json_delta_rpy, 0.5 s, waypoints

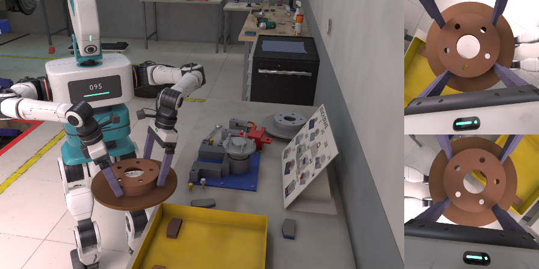R 580 -41 210, 1 28 -96, 100 -5 -1, 128. L 580 88 209, 0 -28 -96, -100 -6 1, 128. Base. Camera 1610 -207 909, -80 37 -47, 42 91 0

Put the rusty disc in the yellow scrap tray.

{"right": {"position": {"x": -6.1, "y": 28.4, "z": 18.7}, "rotation": {"roll": 5.5, "pitch": -1.1, "yaw": -0.1}}, "left": {"position": {"x": -5.8, "y": -26.3, "z": 18.8}, "rotation": {"roll": -5.4, "pitch": -1.2, "yaw": -0.2}, "grip": 0.98}, "base": {"forward": -0.1, "left": 0.0, "turn_left": -12.0}}
